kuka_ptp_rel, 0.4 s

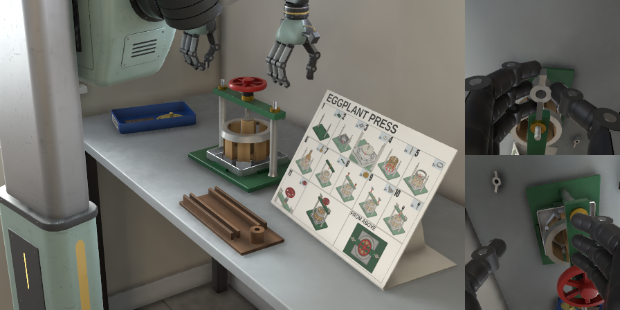R joints 115 19 -121 98 -64 19 2, 540 -97 272, 1 1 -100, -97 26 -1, 67, tips 0 -48 145, 23 37 146, 0 38 146, -23 38 146. L joints 108 40 -118 101 -72 10 -40, 539 238 240, 1 0 -100, 99 -16 1, 16, tips 0 16 145, 23 -10 145, 0 -17 146, -23 -10 144. Torso joints 841. Base. Camera -758 -1176 780, 65 65 -39, 71 -71 0

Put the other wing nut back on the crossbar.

R: PTP_REL {A1 -4.58, A2 -0.35, A3 -4.65, A4 -15.02, A5 1.54, A6 2.27, A7 -9.03}
R: GRIP(44.6)
R: SET_thumb({thumb_x 0.0, thumb_y 10.9, thumb_z 0.1})
R: SET_index({index_x 0.0, index_y -3.4, index_z 0.1})
R: SET_middle({middle_x 0.0, middle_y -4.7, middle_z 0.1})
R: SET_ring({ring_x 0.0, ring_y -4.6, ring_z 0.1})
L: PTP_REL {A1 0.04, A2 0.00, A3 0.03, A4 0.12, A5 -0.04, A6 -0.02, A7 0.11}
L: GRIP(0.9)
